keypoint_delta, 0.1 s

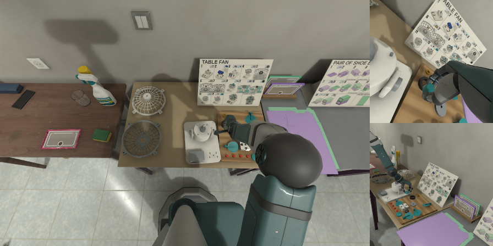R 238 793 344, 2 100 1, 20 -1 98, 21, tips 15 29 124, 22 63 125, 4 66 125. Base. Head 90 65. Camera 884, 0 91 42, 100 0 0

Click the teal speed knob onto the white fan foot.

R469502446502500512494501484t502515496i499490497m500495498 B500500500
